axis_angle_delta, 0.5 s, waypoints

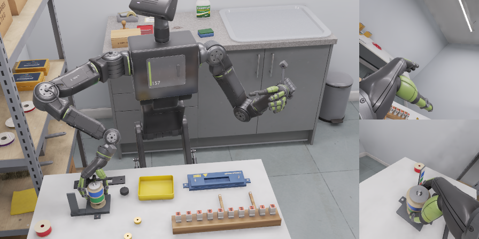R 466 -345 913, 47 6 -88, 14 -99 0, 54, tips 15 11 125, 24 80 126, 6 80 125, -10 40 66, -22 39 60. L 431 292 1227, 24 -97 9, -92 -26 -29, 96, tips 15 12 123, 21 -106 124, 4 -106 125, -13 -107 122, -28 -104 102. Base. Camera 1606 -220 2023, -80 14 -58, 19 98 -3

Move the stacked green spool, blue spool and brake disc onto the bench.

right position: 0.1 0.0 1.2; gripper: 3.6; thumb: 0.1 1.9 -0.2; index: 0.0 -1.0 -0.1; middle: 0.0 -1.0 -0.2; ring: 0.0 0.0 -0.6; little: 0.2 0.1 -0.4
left position: 0.0 0.0 0.0
base: 0.0 0.0 0.0
